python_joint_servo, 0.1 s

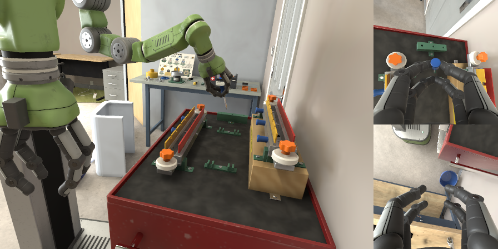R joints 49 -14 90 38 116 152 59, 358 -519 1100, -1 0 -100, 99 14 -1, 35, tips 19 -26 147, 18 26 147, -18 25 147, -18 -25 147. L joints -25 5 64 44 108 118 -30, 624 92 1112, 43 39 -82, 90 -20 38, 9, tips 19 12 145, 18 -13 145, -18 -6 145, -18 3 145. Torso joints 843. Base. Camera 583 -791 1315, -9 92 -37, 99 12 5
right.servo_j([0.858, -0.251, 1.578, 0.665, 2.033, 2.651, 1.035])
right.gripper.move(0.035)
right.move_thumb(0.019, -0.026, 0.147)
right.move_index(0.018, 0.026, 0.147)
right.move_middle(-0.018, 0.025, 0.147)
right.move_ring(-0.018, -0.025, 0.147)
left.servo_j([-0.435, 0.082, 1.122, 0.761, 1.879, 2.066, -0.524])
left.gripper.move(0.009)
left.move_thumb(0.019, 0.012, 0.145)
left.move_index(0.018, -0.013, 0.145)
left.move_middle(-0.018, -0.006, 0.145)
left.move_ring(-0.018, 0.003, 0.145)
torso.move(0.843)
base.move(0.000, 0.000, 0.000)

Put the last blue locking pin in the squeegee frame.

right.servo_j([0.858, -0.251, 1.577, 0.666, 2.033, 2.651, 1.035])
right.gripper.move(0.036)
right.move_ring(-0.018, -0.026, 0.147)
left.servo_j([-0.487, -0.011, 1.160, 0.860, 1.866, 2.145, -0.373])
left.gripper.move(0.000)
left.move_thumb(0.019, -0.015, 0.130)
left.move_index(0.018, 0.024, 0.121)
left.move_middle(-0.018, 0.031, 0.118)
left.move_ring(-0.018, -0.033, 0.117)
